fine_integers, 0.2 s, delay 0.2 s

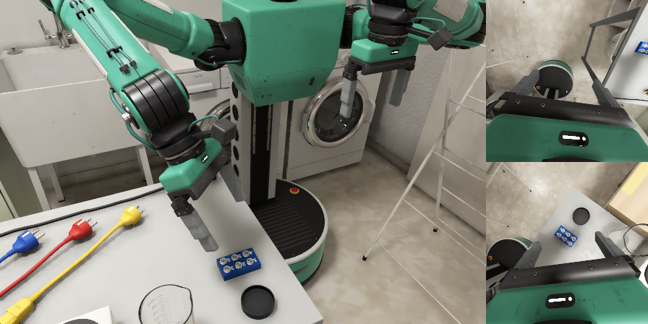R 644 -424 124, 34 33 -88, 71 -70 1, 110. L 571 -91 227, 0 0 -100, 0 -100 0, 110. Camera 1022 -559 507, -75 33 -57, 40 92 0
64426,-42399,12403,-26562,-11181,-6760,11000,57063,-9139,22690,-31396,-5,30,11000

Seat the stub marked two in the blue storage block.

done
